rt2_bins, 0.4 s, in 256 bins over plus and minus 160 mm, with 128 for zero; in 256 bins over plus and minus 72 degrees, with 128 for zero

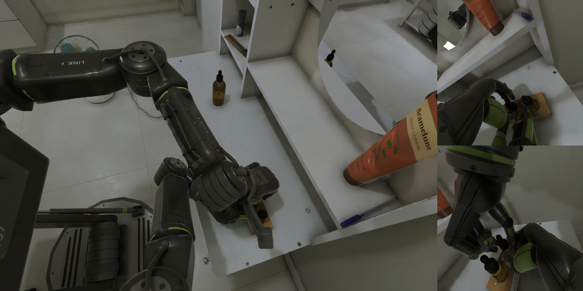R 567 -20 38, 87 13 -47, 16 -99 1, 6, tips 17 34 123, 15 66 124, 7 45 63, -10 43 56, -22 42 51. L 572 -22 68, 0 -1 -100, -94 -35 1, 27, tips 16 -26 125, 24 -68 125, 6 -68 125, -10 -40 65, -21 -39 59. Base. Camera 428 -161 594, 13 50 -86, 98 -19 4

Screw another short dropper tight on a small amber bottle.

0 128 127 128 128 128 128 255 128 128 128 128 128 128 128 128 128 128 128 128 128 128 128 127 127 128 129 128 174 212 127 123 128 128 131 128 128 131 128 128 128 129 128 128 128 128 128 128
